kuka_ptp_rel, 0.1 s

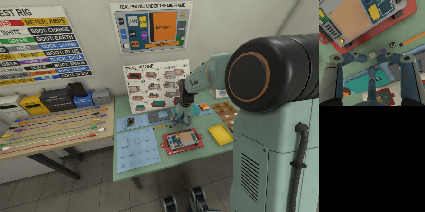R joints 5 16 108 2 46 -36, 434 -36 834, -2 1 -100, 87 50 -1, 25, tips 0 -21 133, 17 10 132, -18 10 132. Torso joints 145. Base. Head -14 46. Camera 63 190 1396, 68 -17 -72, -25 -97 0

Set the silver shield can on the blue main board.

PTP_REL {A1 0.05, A2 0.81, A3 -0.02, A4 0.04, A5 -0.76, A6 -0.10}
GRIP(25.0)
